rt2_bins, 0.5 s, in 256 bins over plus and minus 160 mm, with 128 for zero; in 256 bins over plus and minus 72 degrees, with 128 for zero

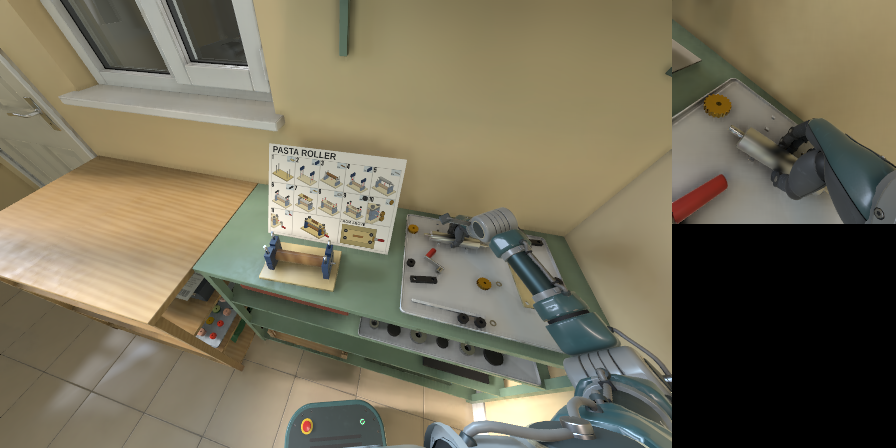R 564 -429 19, -1 -1 -100, 94 -33 -1, 25, tips 15 27 124, 24 67 125, 6 67 125, -10 40 60, -21 39 54. Base. Head -3 48. Camera 132 -11 621, 66 -4 -75, -6 -100 0

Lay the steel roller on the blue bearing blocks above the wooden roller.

0 128 128 130 128 128 128 229 128 128 128 128 128 128 128 128 128 127 129 126 128 130 126 128 128 128 128 128
